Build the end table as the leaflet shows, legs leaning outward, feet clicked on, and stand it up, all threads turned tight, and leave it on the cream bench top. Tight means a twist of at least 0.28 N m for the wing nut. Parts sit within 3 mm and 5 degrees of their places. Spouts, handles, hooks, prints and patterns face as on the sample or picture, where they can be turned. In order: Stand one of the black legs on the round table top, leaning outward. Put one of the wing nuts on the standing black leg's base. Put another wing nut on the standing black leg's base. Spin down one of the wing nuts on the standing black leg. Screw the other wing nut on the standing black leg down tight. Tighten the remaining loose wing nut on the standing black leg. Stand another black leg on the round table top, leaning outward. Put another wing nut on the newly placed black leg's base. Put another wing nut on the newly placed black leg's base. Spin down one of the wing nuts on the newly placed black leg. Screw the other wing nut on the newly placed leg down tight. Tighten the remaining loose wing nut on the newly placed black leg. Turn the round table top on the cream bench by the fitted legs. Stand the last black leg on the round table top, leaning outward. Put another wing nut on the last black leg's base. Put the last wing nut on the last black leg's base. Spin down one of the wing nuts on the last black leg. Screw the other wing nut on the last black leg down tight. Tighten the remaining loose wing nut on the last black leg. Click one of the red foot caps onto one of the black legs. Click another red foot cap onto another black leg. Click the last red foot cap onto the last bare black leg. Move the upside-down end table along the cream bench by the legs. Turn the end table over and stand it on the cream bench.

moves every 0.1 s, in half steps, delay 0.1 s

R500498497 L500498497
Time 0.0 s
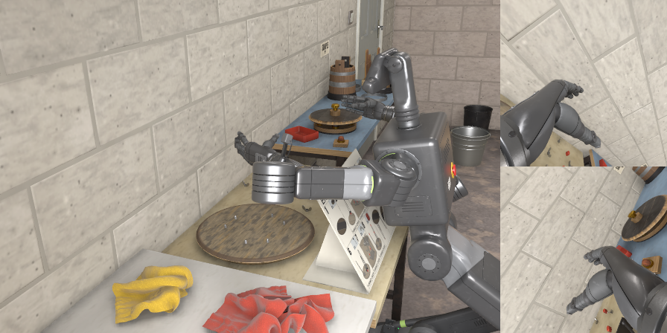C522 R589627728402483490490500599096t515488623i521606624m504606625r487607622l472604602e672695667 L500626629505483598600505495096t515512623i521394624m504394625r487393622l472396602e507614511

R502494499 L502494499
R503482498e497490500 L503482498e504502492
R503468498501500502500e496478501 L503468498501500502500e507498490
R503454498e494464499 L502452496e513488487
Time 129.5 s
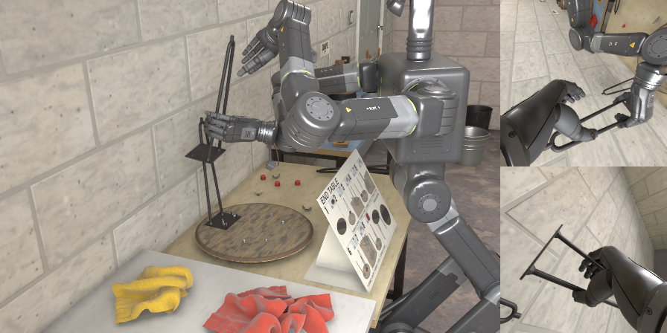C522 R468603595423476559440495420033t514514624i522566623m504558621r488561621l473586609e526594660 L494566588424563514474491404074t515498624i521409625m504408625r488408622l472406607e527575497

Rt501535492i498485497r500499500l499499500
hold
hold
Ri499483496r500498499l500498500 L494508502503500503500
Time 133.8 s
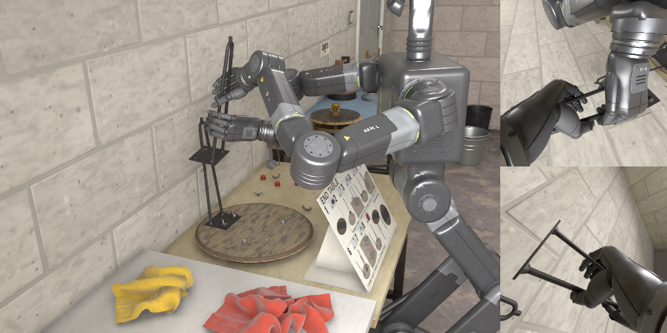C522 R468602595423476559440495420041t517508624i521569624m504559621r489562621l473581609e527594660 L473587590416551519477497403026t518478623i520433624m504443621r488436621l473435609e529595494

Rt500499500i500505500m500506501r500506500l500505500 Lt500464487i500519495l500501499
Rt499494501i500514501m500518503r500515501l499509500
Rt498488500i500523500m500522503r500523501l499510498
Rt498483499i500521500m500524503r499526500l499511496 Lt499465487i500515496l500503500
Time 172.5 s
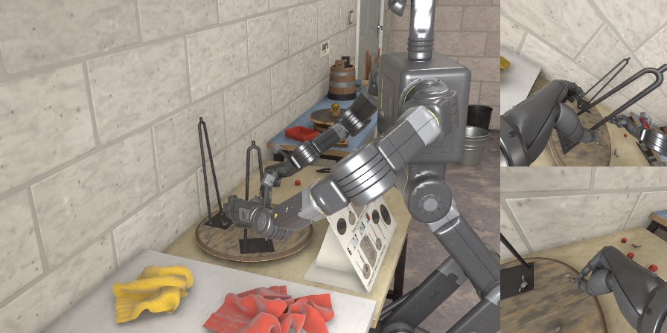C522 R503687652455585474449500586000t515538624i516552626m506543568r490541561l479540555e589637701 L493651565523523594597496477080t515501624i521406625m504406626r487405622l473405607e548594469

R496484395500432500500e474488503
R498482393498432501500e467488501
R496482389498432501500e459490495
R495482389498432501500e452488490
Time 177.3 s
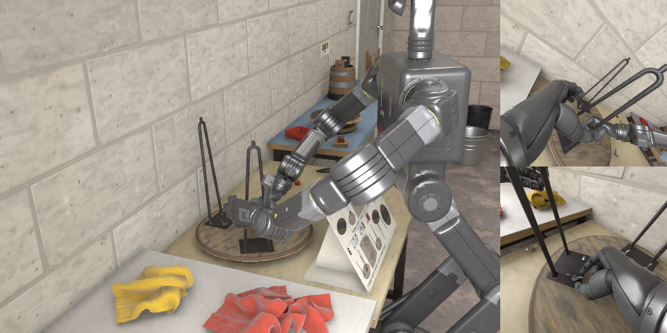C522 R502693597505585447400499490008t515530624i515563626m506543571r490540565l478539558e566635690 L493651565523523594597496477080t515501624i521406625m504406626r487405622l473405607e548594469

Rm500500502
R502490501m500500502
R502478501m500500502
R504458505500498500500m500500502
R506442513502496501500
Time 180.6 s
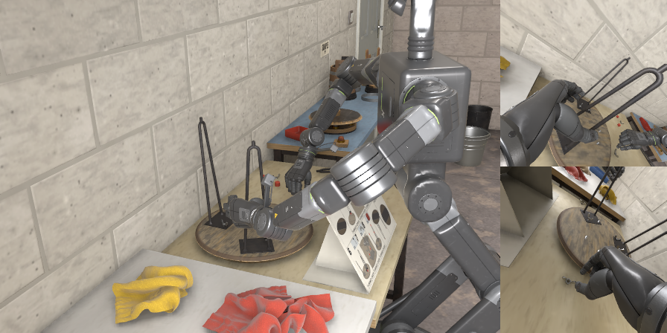C522 R537693654504599490438494422008t515530624i515563626m506543574r490540566l478539559e591597722 L494651565523523594597496477080t515501624i521406625m504406626r487405622l473405607e548594469

hold
hold
R501506498
R502514499
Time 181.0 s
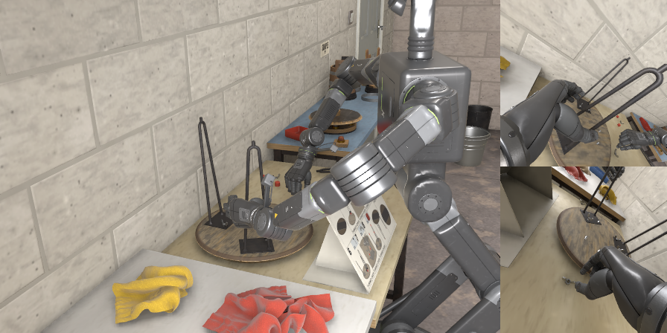C522 R537694654504599490438494422008t515530624i515563626m506543574r490540566l478539559e590598721 L494651565523523594597496477080t515501624i521406625m504406626r487405622l473405607e548594469

R502522499
R502524501e484506496
R502524499e484506496
R500520500e488510495
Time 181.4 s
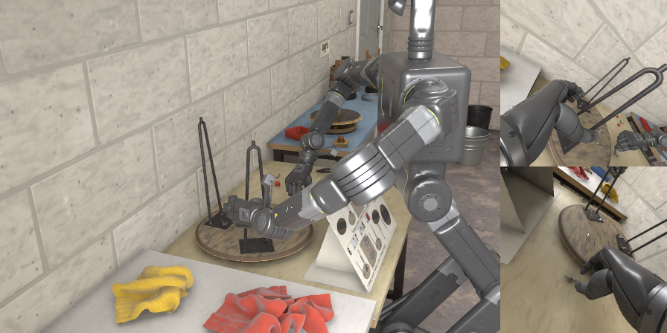C522 R537699654504599490438494422008t515530624i515563626m506543574r490540566l478539559e588599721 L494651565523523594597496477080t515501624i521406625m504406626r487405622l473405607e548594469

R500514500
R502510499
hold
hold
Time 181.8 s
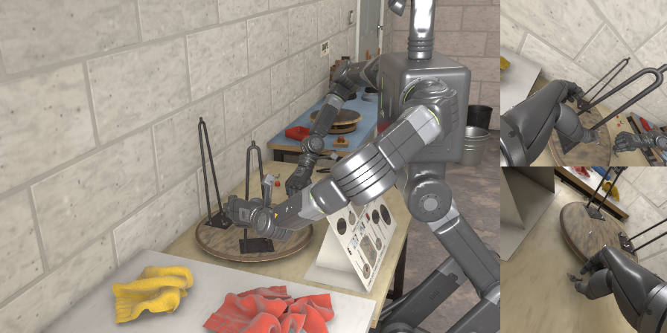C522 R537701654504599490438494422008t515530624i515563626m506543574r490540566l478539559e587601720 L493651565523523594597496477080t515501624i521406625m504406626r487405622l473405607e548594469

hold
Rt500505500i501494500
hold
Rt500505500i501494500
Rt500505500i501494500
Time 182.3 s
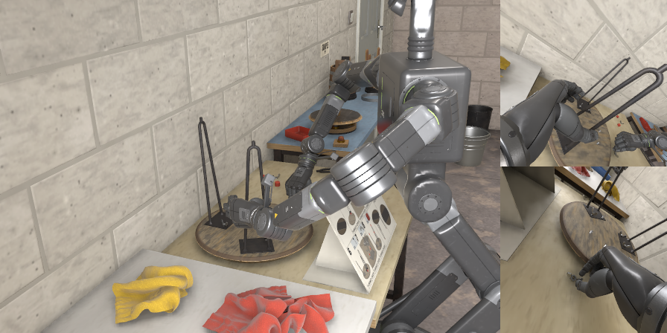C522 R537701654504599490438494422000t515536625i516557626m506543574r490540566l478539559e587601720 L494651565523523594597496477080t515501624i521406625m504406626r487405622l473405607e548594469

Rt500505500i501494500
Rt500505500i500495499
Rt500502499
Rt501505498i501494498m500500498r500500499l501500499
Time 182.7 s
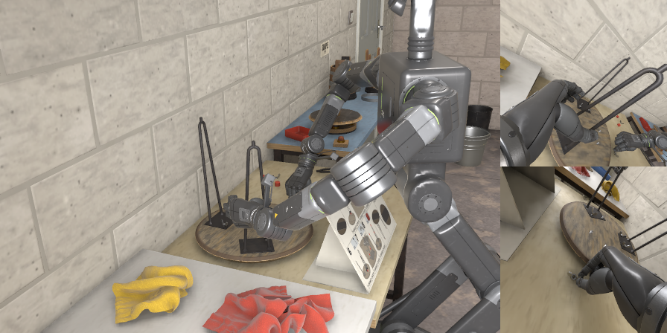C522 R537701654504599490438494422000t515538625i516553626m506543574r490540566l478539559e587601720 L494651565523523594597496477080t515501624i521406625m504406626r487405622l473405607e548594469

Rm500500497r500500497l501500497
Rt500506498i501494498m500500497
Rm500500497r500500497l500500498
R499494498
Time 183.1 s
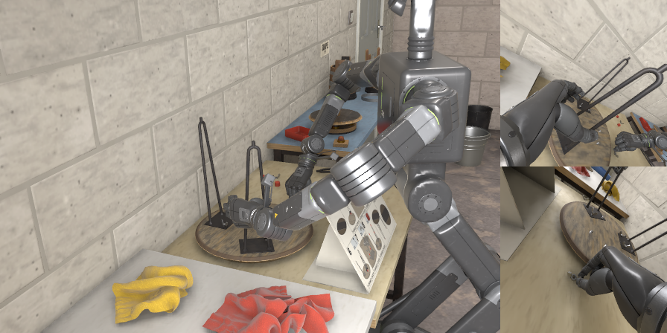C522 R537701654504599490438494422000t515539624i516553626m506544570r491540562l479539556e587601720 L494651565523523594597496477080t515501624i521406625m504406626r487405622l473405607e548594469

R497474497m500500497r499501498l500501498
R493452489
R478434473502496501500
R462428452504492501500
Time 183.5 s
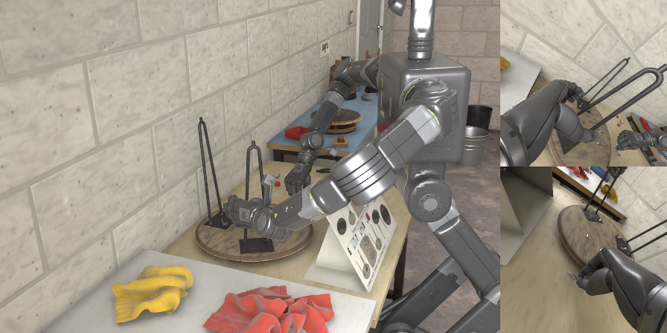C522 R536693652504599490438494421000t515539624i516553626m506544568r490541561l479540555e588598721 L494651565523523594597496477080t515501624i521406625m504406626r487405622l473405607e548594469

R443430435506490500500
R434438425508492500500
R428446418507496502500
R427452414505500503500
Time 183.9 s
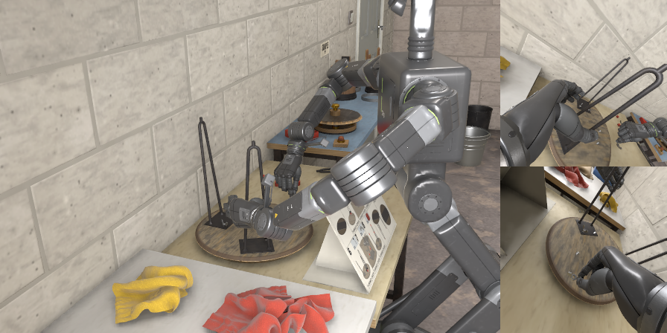C522 R524681639503600495443498418000t515539624i516553626m506544568r490541561l479540555e578600717 L493651565523523594597496477080t515501624i521406625m504406626r487405622l473405607e548594469

R427462414503506503500e415522455
R424468413504514505500
R424478411502522506500
R423486409499530504500
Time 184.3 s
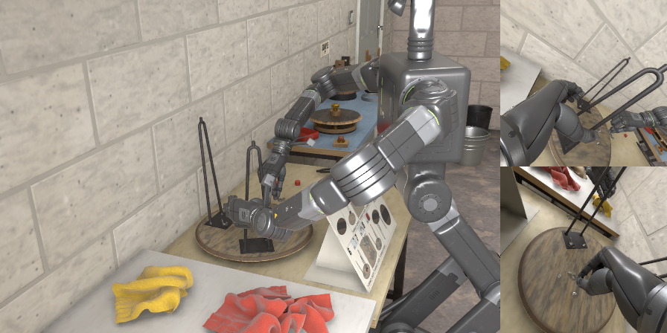C522 R509676623501600497437498423000t515539624i516553626m506544568r490541561l479540555e562605708 L493651565523523594597496477080t515501624i521406625m504406626r487405622l473405607e548594469

R424498411497538503500
R424508413494544502500
R424518413492550500500
R428528418489552499500
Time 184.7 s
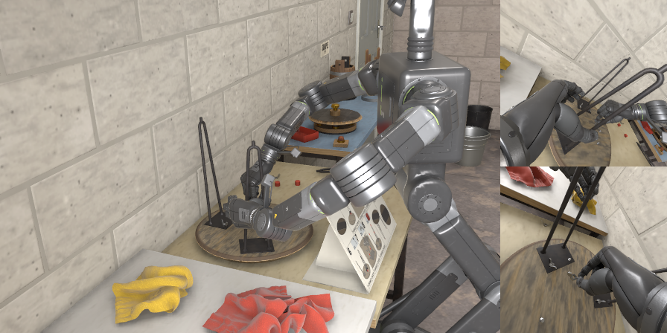C522 R492677604499600493416495446000t515539624i516553626m506544568r490541561l479540555e550616692 L493651565523523594597496477080t515501624i521406625m504406626r487405622l473405607e548594469

R445544436491544498500e473558416
R463556456494532500500e486548433
R482556478496518501500
R494546493
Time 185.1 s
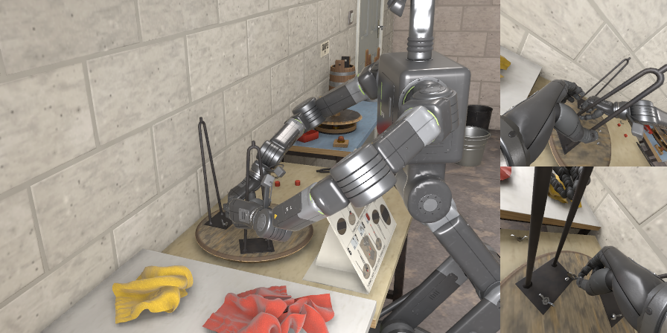C522 R485687595498599489407494463000t515539624i516553626m506544568r490541561l479540555e546626679 L493651564523523594597496477080t515501624i521406625m504406626r487405622l473405607e548594469

R500526500
hold
hold
hold
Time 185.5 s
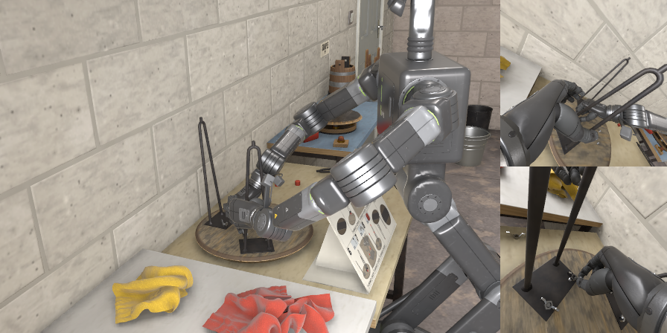C522 R485690595498599489407494464000t515539624i516553626m506544568r490541561l479540555e547628678 L493651565523523594597496477080t515501624i521406625m504406626r487405622l473405607e548594469

hold
hold
R503498503
hold
R503498503
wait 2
R501500502
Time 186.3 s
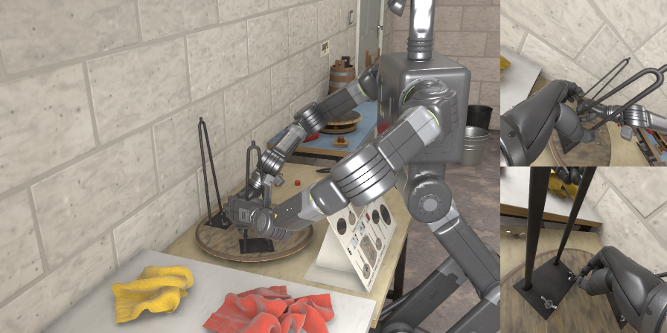C522 R485690596498599489407494463000t515539624i516553626m506544568r490541561l479540555e547628678 L493651565523523594597496477080t515501624i521406625m504406626r487405622l473405607e548594469

R501504502
R500506500
R500506500
R500504500
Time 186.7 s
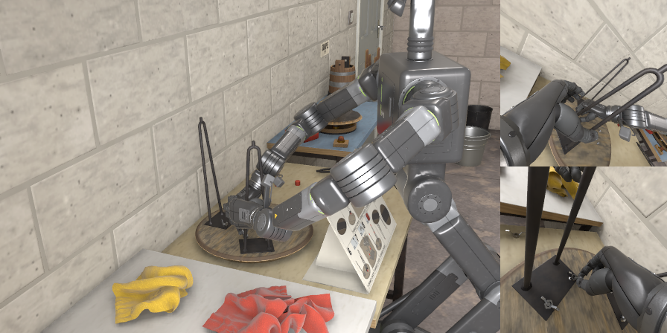C522 R485691595498599489407494464000t515539624i516553626m506544568r490541561l479540555e547628677 L493651565523523594597496477080t515501624i521406625m504406626r487405622l473405607e548594469

R501504502
R501504502
R501504502
R502504499
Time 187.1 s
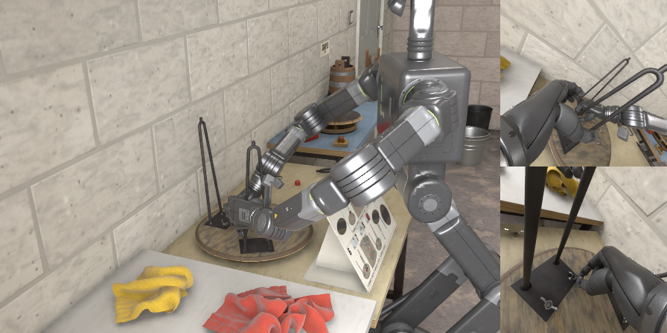C522 R485692596498599489407494463000t515539624i516553626m506544568r490541561l479540555e548629677 L493651565523523594597496477080t515501624i521406625m504406626r487405622l473405607e548594469

R502504501
R502504501
R501504502
hold
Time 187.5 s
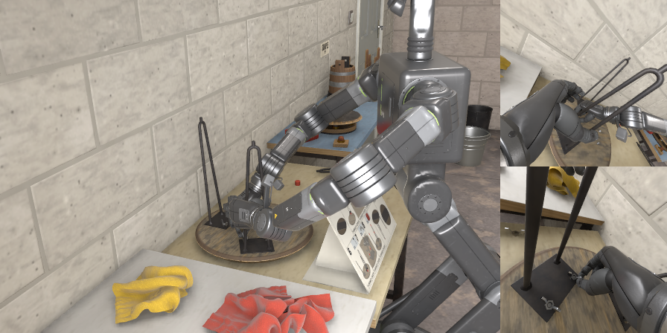C522 R485693595498599489407494463000t515539624i516553626m506544568r490541561l479540555e548629677 L493651565523523594597496477080t515501624i521406625m504406626r487405622l473405607e548594469

Rt502505499
R501498502
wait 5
R502500501t500504499i500497499
Rt500501500i500499500
Rt500499500i500501500
Rt500498500i500501500
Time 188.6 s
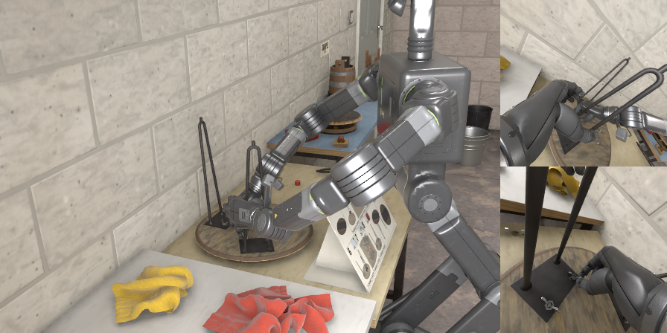C522 R485693595498599489407494463000t515537625i516553626m506543568r490541561l479540555e548629677 L493651565523523594597496477080t515501624i521406625m504406626r487405622l473405607e548594469

R502498501t500498500i500502500
Rt501497500i500503500
R502496501t500494500i499508500m500500502r500500501l500500501
Rr500500502l500499502
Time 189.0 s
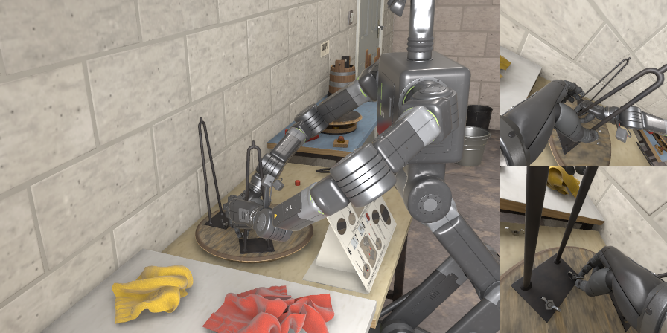C522 R485693595498599489407494463002t516534625i516557626m506544568r490541561l478540555e548629677 L493651565523523594597496477080t515501624i521406625m504406626r487405622l473405607e548594469

Rm500500502l501498503
Rm500500502r500500502l501499503
Rm500500502r500500502
Rm500500502r500500502
Rm500500502r500500502l500500501
Rm500500502l500500501
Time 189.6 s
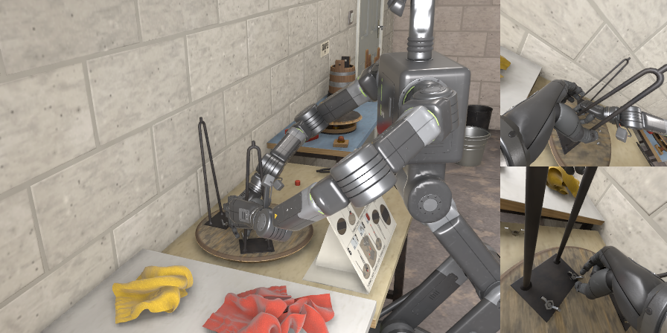C522 R485693595498599489407494463008t515530625i515562626m506543574r490541566l478539559e548629677 L493651565523523594597496477080t515501624i521406625m504406626r487405622l473405607e548594469

Rm500500502
hold
R502494501
R502484501
R502470501
R503454503
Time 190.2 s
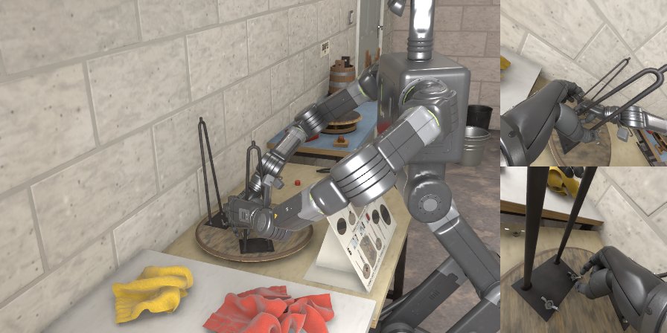C522 R485691596498599489407494464008t515530625i515562626m506543574r490541566l478539559e548628677 L493651565523523594597496477080t515501624i521406625m504406626r487405622l473405607e548594469

R503450503
R503464503
hold
R502498501501500498500
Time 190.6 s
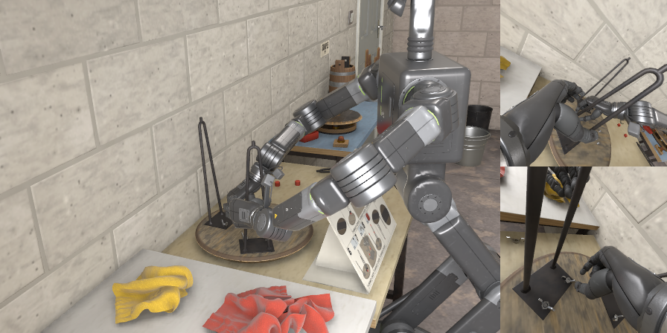C522 R485684596498599489407494463008t515530625i515562626m506543574r490541566l478539559e547626679 L493651565523523594597496477080t515501624i521406625m504406626r487405622l473405607e548594469

hold
hold
Ri500501500
Rt507504500i499508500m500500502r500500501
Rt532518494i498532499m499501519r500498509l501500503
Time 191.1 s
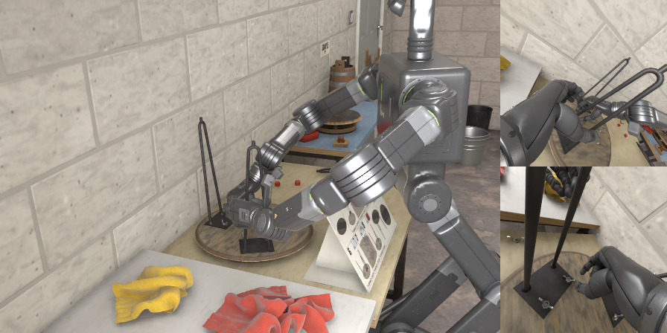C522 R485684596499599490407495464008t517531625i515565626m506543575r490541566l478539559e546626679 L493651565523523594597496477080t515501624i521406625m504406626r487405622l473405607e548594469

Rt547535481i502556490m497535548r498512539l499502519
Rt540549465i509561478m495589538r494558552l490529542
Rt512553458i510542477m498604502r493600521l482571530
Rt496538467i509523481m501569478l482575505
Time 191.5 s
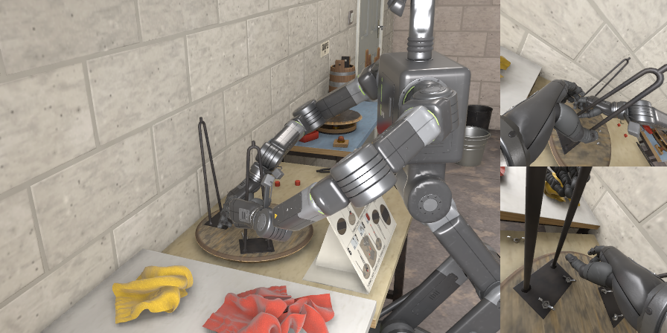C522 R485684596499599490407495463032t570583591i522632608m502627622r484599621l470571604e546626679 L493651565523523594597496477080t515501624i521406625m504406626r487405622l473405607e548594469

Rt493519482l488548485
Rt493506496i500498502m501502498l497512492
Rt496491507i493470522m500474517r501488508l499500500
Rt490477514i491437529m500421515r503444516l504475513
